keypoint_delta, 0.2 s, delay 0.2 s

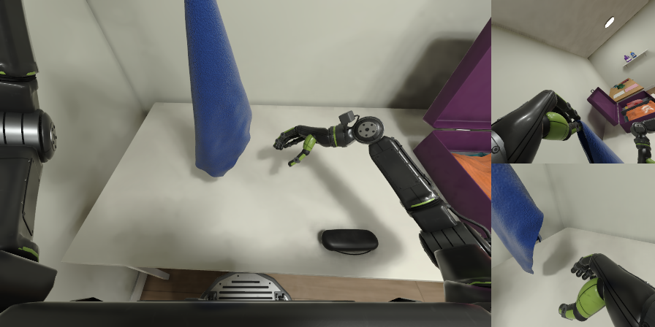R 121 432 377, -68 66 -33, -44 -1 90, 64, tips 15 7 124, 21 86 125, 4 86 125, -13 87 122, -28 89 109. L -78 4 383, 74 65 17, -63 76 -17, 0, tips 16 -40 125, 22 -55 127, 3 -45 125, -12 -47 122, -28 -49 109. Base. Head 0 52. Camera 586, 0 79 62, 100 0 0

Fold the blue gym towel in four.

R500500500502500496498500504t500500500i500500500m500501500r500500500l500500500 L500500500t504459477i497525488m502510494r500499500l500500500 E499500
